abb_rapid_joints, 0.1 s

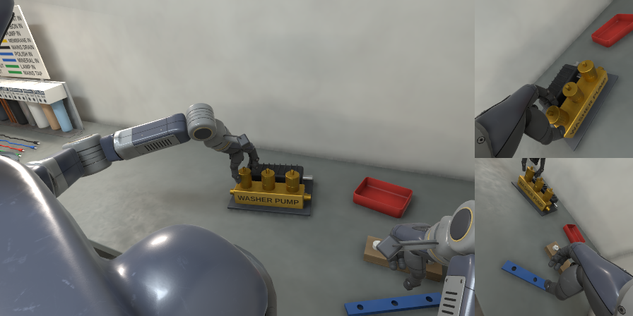R joints 76 49 -54 102 68 -92 -27, 448 -342 96, 0 0 -100, 84 54 0, 27, tips 15 25 124, 23 67 126, 6 68 126, -10 41 66, -21 39 59. L joints 29 76 -78 86 47 -76 48, 595 89 104, 0 1 -100, -99 12 0, 43, tips 16 -18 124, 24 -76 126, 6 -76 126, -10 -41 63, -22 -40 57. Torso joints 588. Base. Camera -1 -333 594, 69 51 -51, 54 -84 -11
T_ROB_R: MoveAbsJ [75.6,49.0,-54.1,101.9,67.6,-92.4,-27.5], vmax, fine, tool0;
T_ROB_R: g_MoveTo 27.3;
T_ROB_R: Set_thumb [15.3,25.4,123.9];
T_ROB_R: Set_index [23.3,67.3,125.5];
T_ROB_R: Set_middle [5.9,68.1,125.6];
T_ROB_R: Set_ring [-9.6,40.5,65.7];
T_ROB_R: Set_little [-20.7,39.0,59.4];
T_ROB_L: MoveAbsJ [28.7,76.1,-78.0,85.9,47.4,-75.5,48.4], vmax, fine, tool0;
T_ROB_L: g_MoveTo 43.1;
T_ROB_L: Set_thumb [15.6,-17.8,124.3];
T_ROB_L: Set_index [24.1,-76.0,125.7];
T_ROB_L: Set_middle [6.4,-75.9,125.6];
T_ROB_L: Set_ring [-10.0,-41.0,63.4];
T_ROB_L: Set_little [-21.5,-39.7,56.8];
Set_torso [588.5];
Set_base [0.0,0.0,0.0];

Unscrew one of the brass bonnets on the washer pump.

T_ROB_R: MoveAbsJ [75.5,49.1,-54.1,101.9,67.7,-92.5,-27.4], vmax, fine, tool0;
T_ROB_R: g_MoveTo 27.9;
T_ROB_R: Set_thumb [15.5,25.4,123.9];
T_ROB_R: Set_index [23.3,67.5,125.6];
T_ROB_R: Set_middle [5.9,68.3,125.7];
T_ROB_R: Set_ring [-9.6,40.5,65.8];
T_ROB_R: Set_little [-21.0,38.8,59.4];
T_ROB_L: MoveAbsJ [33.1,76.1,-76.9,82.4,63.3,-65.2,18.2], vmax, fine, tool0;
T_ROB_L: Set_thumb [14.6,-18.0,124.3];
T_ROB_L: Set_index [24.1,-76.2,125.6];
T_ROB_L: Set_middle [6.4,-75.7,125.6];
T_ROB_L: Set_ring [-10.0,-40.8,64.6];
T_ROB_L: Set_little [-21.7,-39.9,58.3];
Set_base [0.0,0.1,0.0];
